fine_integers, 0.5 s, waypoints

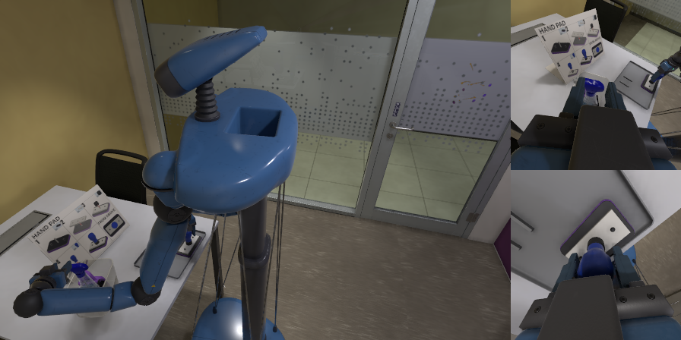R 278 -234 82, 0 0 -100, -69 -73 0, 56. L 544 245 376, 33 -85 -41, -93 -37 0, 36. Base. Camera -252 834 1281, 13 -82 -56, -99 -16 0
27780,-23367,8228,-29180,11598,-41,5562,54364,24478,37626,18376,-12478,11884,3582,0,0,0

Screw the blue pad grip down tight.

27796,-23357,8258,-30714,-6431,-19,5562,54365,24478,37609,18378,-12480,11882,3581,-11,7,2
